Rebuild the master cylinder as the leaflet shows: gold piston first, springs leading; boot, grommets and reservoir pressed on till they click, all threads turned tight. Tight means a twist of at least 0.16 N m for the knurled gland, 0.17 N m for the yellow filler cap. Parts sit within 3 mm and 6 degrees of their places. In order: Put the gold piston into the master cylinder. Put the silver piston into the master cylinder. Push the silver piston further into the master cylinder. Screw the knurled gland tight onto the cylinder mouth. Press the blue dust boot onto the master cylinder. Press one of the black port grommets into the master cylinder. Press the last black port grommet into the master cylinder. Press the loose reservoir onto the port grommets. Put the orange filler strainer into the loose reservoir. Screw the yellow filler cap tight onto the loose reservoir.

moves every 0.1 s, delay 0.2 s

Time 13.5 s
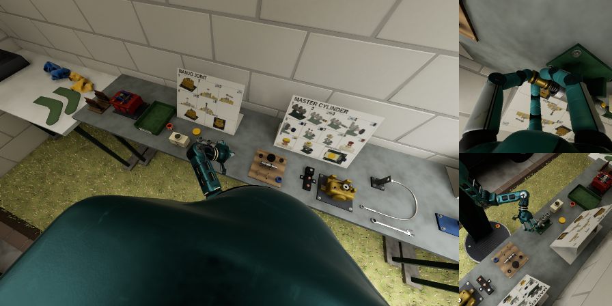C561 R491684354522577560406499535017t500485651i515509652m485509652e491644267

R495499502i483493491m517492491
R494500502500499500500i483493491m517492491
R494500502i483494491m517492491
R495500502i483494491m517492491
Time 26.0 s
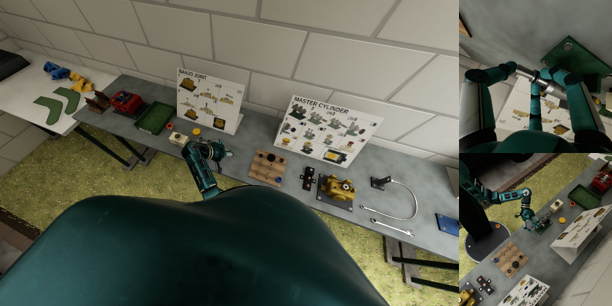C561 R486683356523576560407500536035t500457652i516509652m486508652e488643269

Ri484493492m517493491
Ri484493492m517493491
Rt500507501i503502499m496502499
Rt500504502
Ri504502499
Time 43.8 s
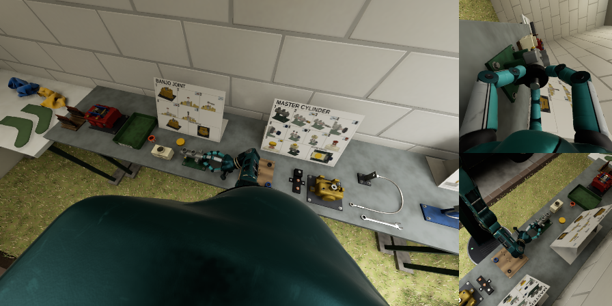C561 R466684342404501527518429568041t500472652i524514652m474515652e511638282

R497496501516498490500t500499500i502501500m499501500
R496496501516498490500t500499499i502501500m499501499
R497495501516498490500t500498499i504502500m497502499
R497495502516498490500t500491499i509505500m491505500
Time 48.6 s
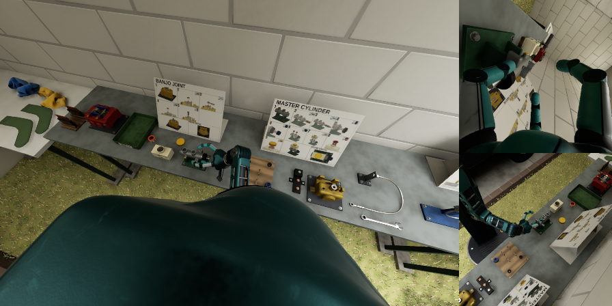C561 R459671337407526525475404507078t500454652i542524652m458524653e503647258

R504486516
R507488524t500499500
R507497528t500496501
R507509525t500494501
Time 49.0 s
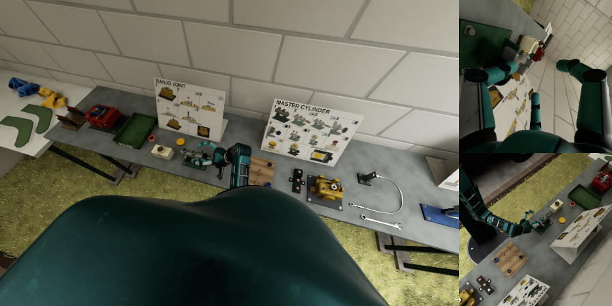C561 R460668339407526525475404507076t500457652i542524652m458524653e504646262

R506517520t500493501
R502524507t500490501
R499526495t500489501
R496522483t500489501
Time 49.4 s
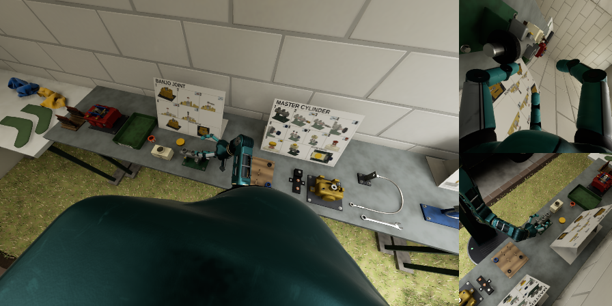C561 R463669349407526525475403506075t500459652i542524652m458524653e505644270

R493517474t500487501
R491511467t500485501
R488505459t500483501
R486493453
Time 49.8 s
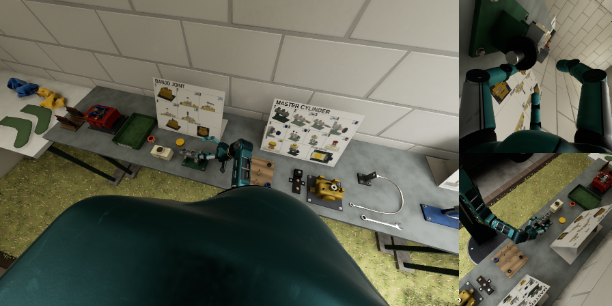C561 R462675347408525529474403502076t500458652i542524652m458524653e504645263

R491473468t500502500
R499468495t500507501
R507469523t500508500
R512485543t500508500
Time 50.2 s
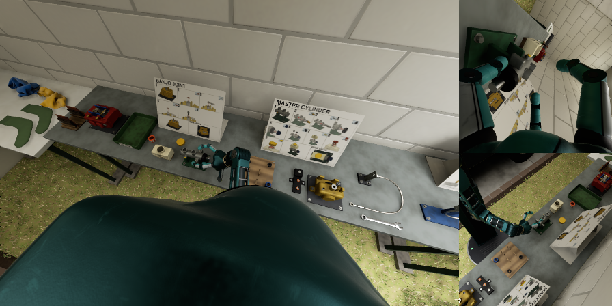C561 R459670336407527526474404505086t500442653i542524652m458524653e504647259

R513506546
R508525528t500503500
R502535506
R497531488
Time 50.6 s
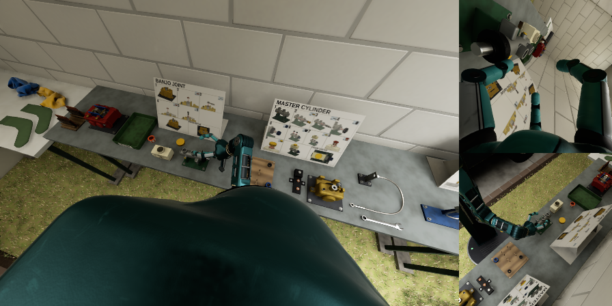C561 R462665347407526525475403507081t500450653i542524652m458524653e505644269

R495519480
R493510476
R491506470t500498500
R492495473
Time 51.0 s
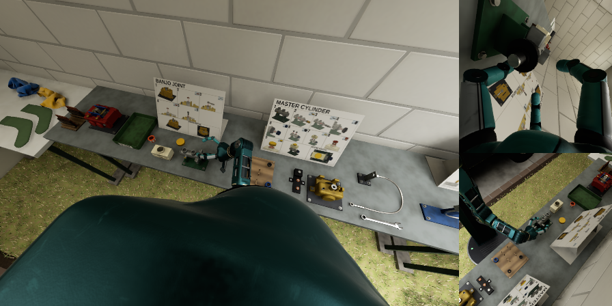C561 R462677347407526526474403505081t500451653i542524652m458524653e504645265

R493489475t500506499
R494482479t500509499
R496477486t500510499
R501471503
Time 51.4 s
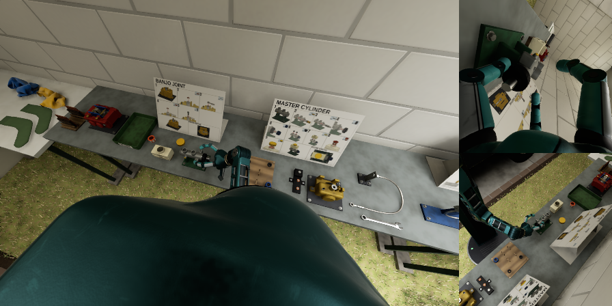C561 R460676339407527525474404506084t500445653i542524652m458524653e504647259

R506468522t500500501
R510483537t500498501
R511505543
R508525529t500499500
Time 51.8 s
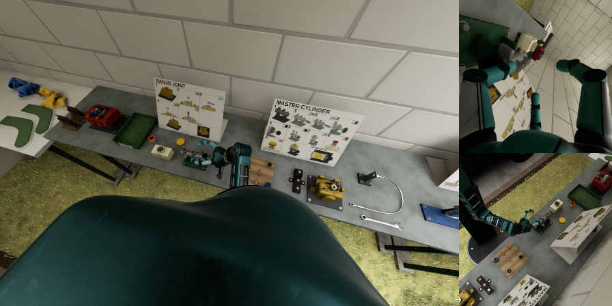C561 R461663341407526526474404506079t500454652i542524652m458524653e504645266

R503537509t500499500
R498532490
R495518479
R494507476
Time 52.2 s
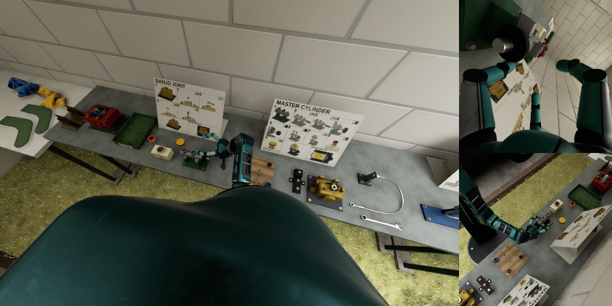C561 R463673350407526525475403507080t500452653i542524652m458524653e505643271

R492503473
R492495474t500505499
R493491477t500508499
R495497481t500510499
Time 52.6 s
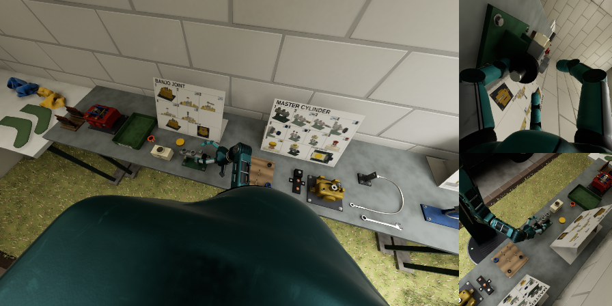C561 R461678341407527526474404506084t500445653i542524652m458524653e504646260

R496506486t500510499
R498508493t500503500
Rt500498501
R500501500
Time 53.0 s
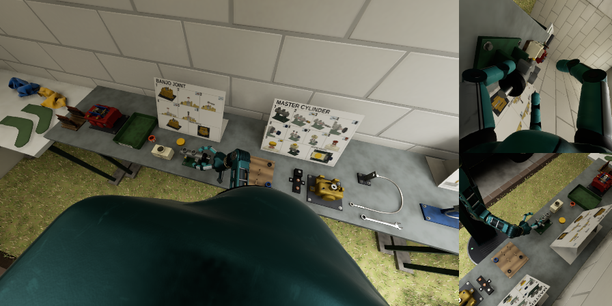C561 R459678336407526526474404506078t500454652i542524652m458524653e503647257

Rt500498500
Rt500503500i498499501m502499500
R502502502497501504500t500509500i493496501m507496500
R505505506494501508500t500512500i490494500m510494500
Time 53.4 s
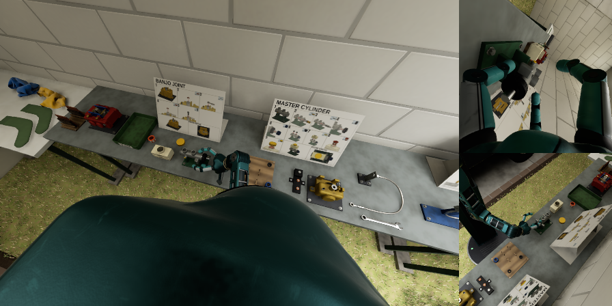C561 R459679335407526525475403507080t500452653i542524652m458524653e503647255

R507508510492501511500t500502499i497498499m503498499
R508509511490502513500t500506498i491495498m509495498
R509509511490502514500t500503500i497498500m503498500
R509509510490502513500t500504500i496498500m504498500
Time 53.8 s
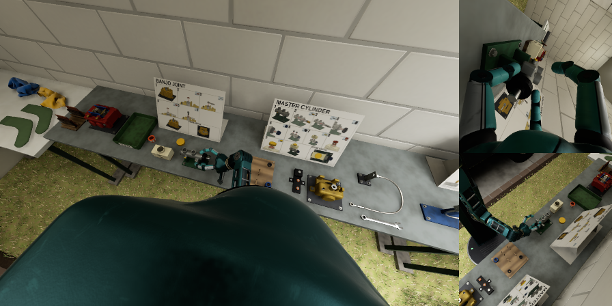C561 R461681338405516525487402516062t500461652i534520652m466520652e505646262

R507508508491502511500t500506499i492496498m509495498
R505506507493501508500t500510497i487492495m515491495
R503503504496501505500t500498501i502501501m499500501
hold
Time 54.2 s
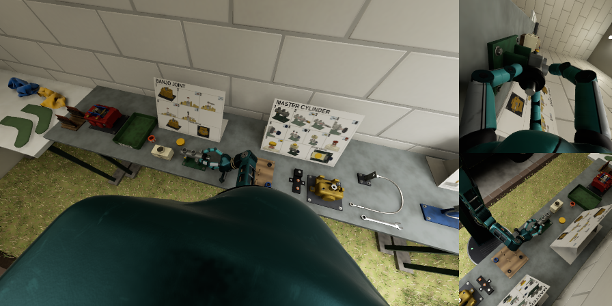C561 R464684342404502526506405529047t500468651i526515651m472516651e508643272

Rt500495502i507504503m495503502
Ri503502501
Rt500502500i498499500m503499500
Rt500506500i495497500m505497500
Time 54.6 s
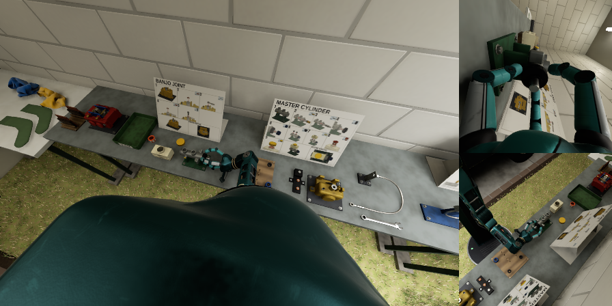C561 R465684342404500527509405531055t500464653i531518653m469518653e509643273

Rm506497500
Rt500506500i495497500m505497500
Rt500501500i495497500m503498500
Ri498499499m501499499
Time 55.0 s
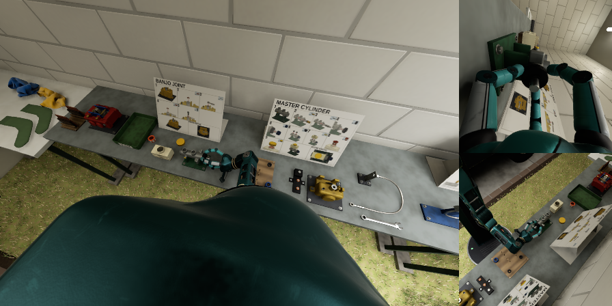C561 R465684342404500527509406531044t500469653i526515653m474515653e509643272

Rt500509497i491495496m510494496
Rt500516494i484491492m518489491
R500500500499500500500t500521492i478487489m524486488
R500500500492500502500t500521491i477487488m525486487
R501500499484500504500t500520492m524486488
R501500499480499506500
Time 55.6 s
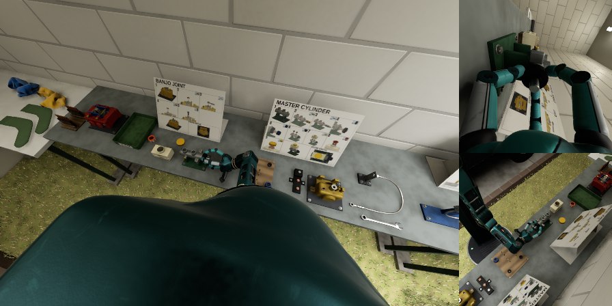C561 R465684342404500527509406532041t500471653i524514652m475514652e509643272

R500500499479499506500
R500500500483500505500
R500500499488500503500
R500499500504500499500
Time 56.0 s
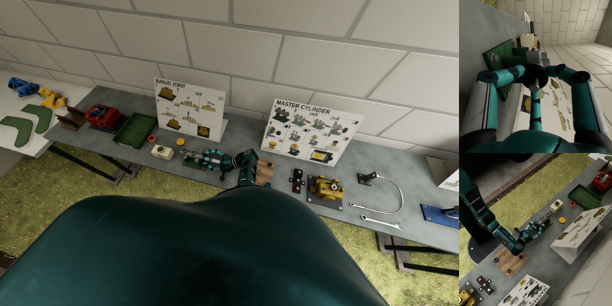C561 R464684342404500527516419556040t500471653i524514652m475514652e510639280

hold
R501499500
hold
hold
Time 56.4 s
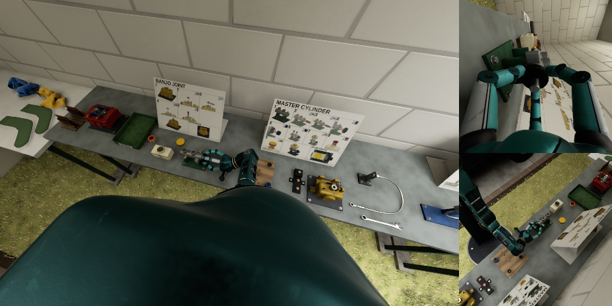C561 R464684342404500527515418554040t500471652i524514652m475514652e510640279

R500499500491500502500
R500499500484500504500
R500499500487500504500
hold
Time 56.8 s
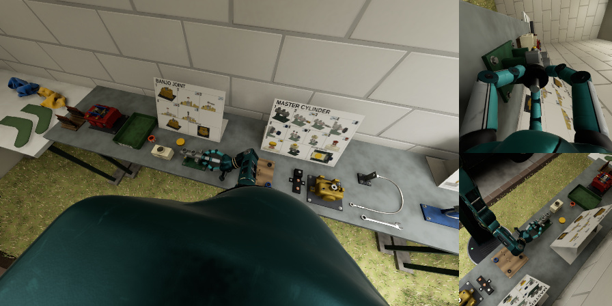C561 R464684342404500527517423561040t500471652i524514652m475514652e511638282

hold
hold
hold
Rt500516494i483490493m517489492
Rt500505498i494497498m506496498
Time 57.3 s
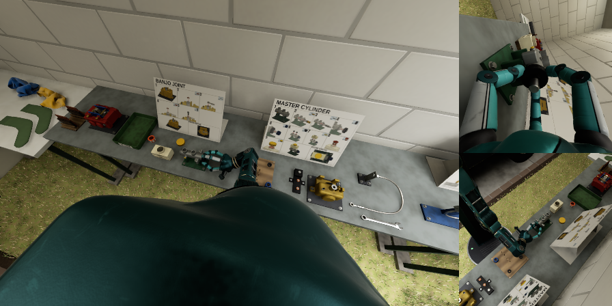C561 R464684343404500527519427566040t500470653i524514652m476514652e511637283

Rt500499500i501500500m499500500
Rt500499500
Rt500499500i501501500m499501500
Rt500498500i502501500m499501500
Rt500496500i504502500m496502500
Ri504502500m496502499
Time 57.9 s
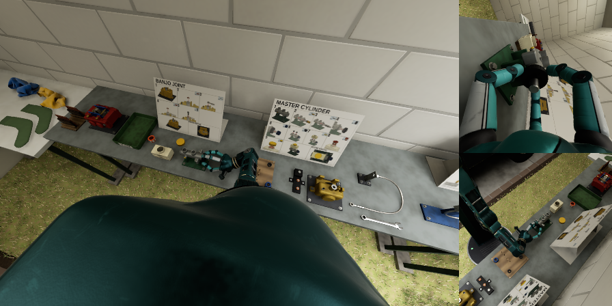C561 R464684342404500527519428567046t500467653i526515652m473516653e511637283

hold
Rt500500499m499501500
R501500500501500499500i501501500
R506499499505499498500
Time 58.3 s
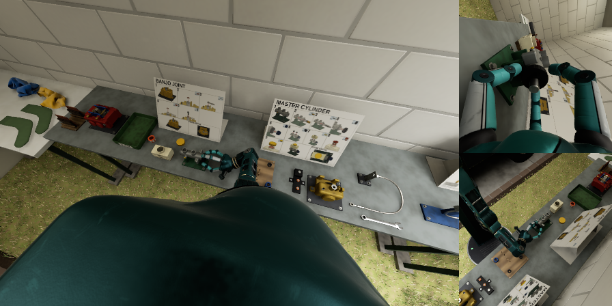C561 R464684342404500527519428567054t500464653i530517652m469518652e511637284

R512498497510499497500
R516498496515500496500
R518497494517500495500
R520495494517499494500
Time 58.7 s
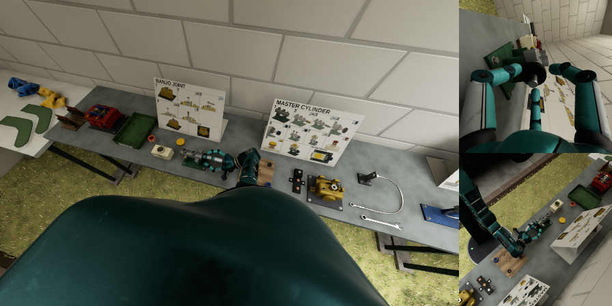C561 R469684341404500526515419557054t500465652i530518652m469518653e512639279

R523493493517499492500
R530487489517497486500
R536481485517496481500
R539480483518496477500
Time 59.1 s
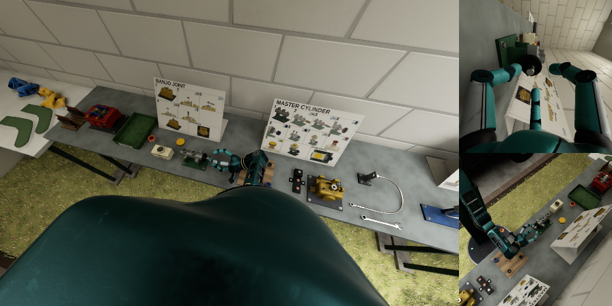C561 R477681339403505525505407538054t500465652i530518652m469518653e512642273

R539483482518497475500
R539487483517497475500
R538490484515496474500
R536494484511496472500
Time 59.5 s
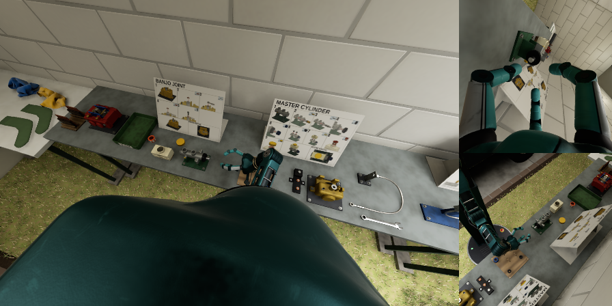C561 R494674332409532525470405512054t500465652i530518652m469518653e511645262

R535496484508497471500
R536498484504497470500
R536501484499498469500
R535504485495499470500
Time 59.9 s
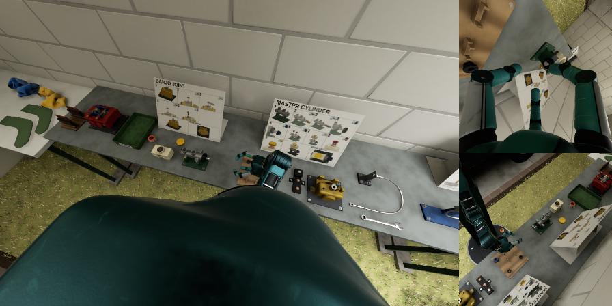C561 R511673325427562528434425496054t500464652i530518652m469518653e509647255

R536506485491501471500
R538511485487503472500
R539515484485506473500
R538518485485508476500
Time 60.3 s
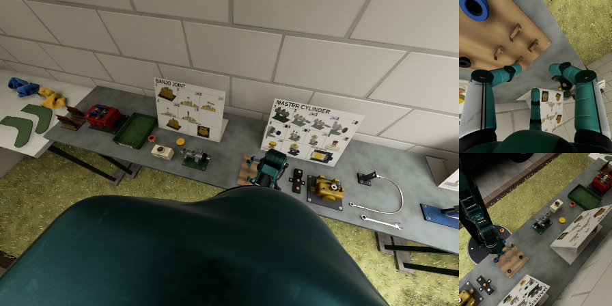C561 R529676317465592519407464503054t500464652i530518652m469518653e507647254

R535520486486509479500
R527517489489507485500
R518512493492505490500
R509506497496503494500
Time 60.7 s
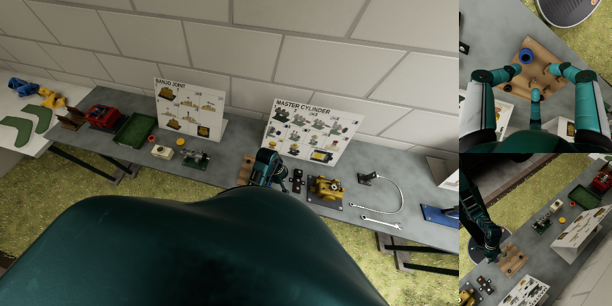C561 R545684310495600502402494518054t500464652i530518652m469518653e507647254

hold
hold
R500500500
R500502500t500502500i498499500m503499500
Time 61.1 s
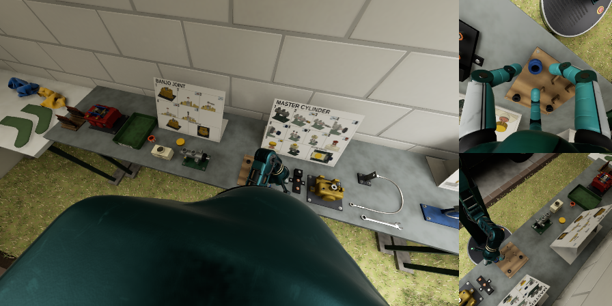C561 R547685309500600499402500521054t500464652i530518652m469518653e507647255

R500508500t500504500i496498500m504497500
R500514500m504497500
R501516500t500504500i497498500
R500516500t500504499i495497498m506496498
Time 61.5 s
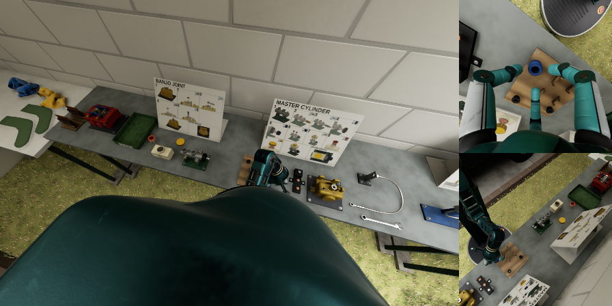C561 R547688309500600499402500521047t500468652i528516652m473516653e506647254

R500515500t500501500i499499500m501500500
R500513500t500503499i495497499m505497498
R500508500t500508498i489494497m511494496
Rt500499501i502501501m498501501
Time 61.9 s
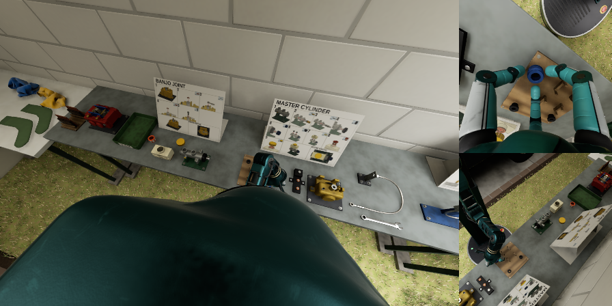C561 R547694309500600499402500521041t500471652i525514651m476514652e506647253

hold
hold
Rt500504501i497498501m503498501
Rt500505500i496498500m504498500
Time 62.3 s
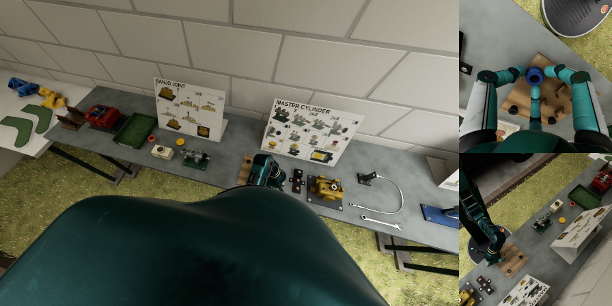C561 R547695309500600499402500521040t500471652i524514652m476514652e506647253

Rt500505500i496497500m505497500
Rt500506500i495497500m505497500
hold
Rt500505500i495497500m505497500
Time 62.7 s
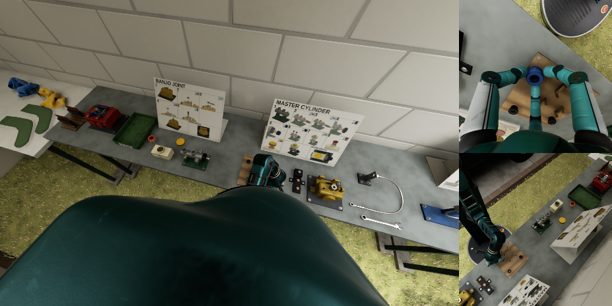C561 R547695309500600499402500521029t500477653i520512653m481511653e506647253

Rt500502499i498499499m502499499
Rt500507497i492495496m508495496
Rt500512494i485492492m515491491
Rt500515493i482490490m518489489
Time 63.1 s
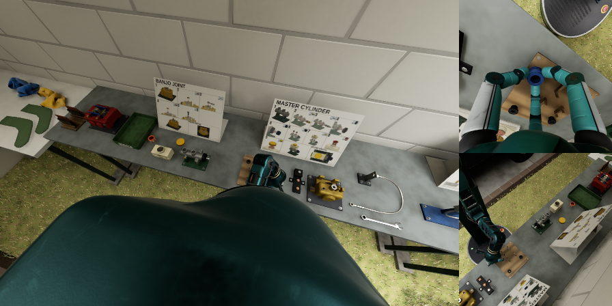C561 R547695309500600499402500521024t500480653i518510653m483510653e506647253

R500495500
R500485500t500513494m517490491
R500474500
R500466500
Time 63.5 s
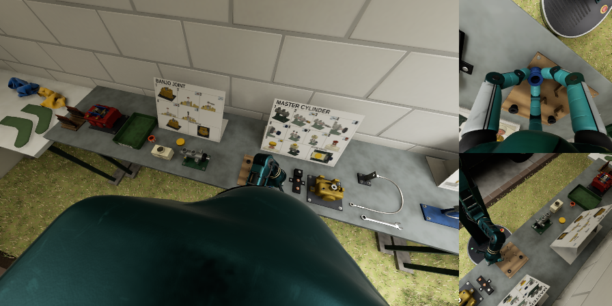C561 R547694309500600499402500521021t500481652i517510652m484509652e506647253

R494464503502498503500
R483466508508494509500
R472474512513491515500
R465485514516489520500
